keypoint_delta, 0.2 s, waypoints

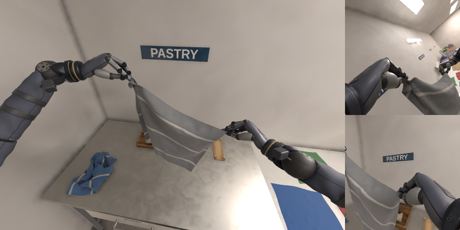R 212 372 382, -72 53 45, 10 -56 82, 0, tips 13 47 123, 23 51 126, 4 49 125, -13 47 122, -27 49 109. L -155 176 445, 78 59 21, -57 81 -14, 0, tips 14 -51 123, 24 -51 126, 4 -49 125, -13 -47 122, -28 -49 109. Base. Head 9 37. Camera 1654, 0 60 80, 100 0 0

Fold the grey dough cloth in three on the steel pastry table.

R495465495516512514514510512t505525487i496482492m500494496r500501500l500500500 L490511496496499515495499517t505477488i496518491m501507497r500499500l500499500 B500500500
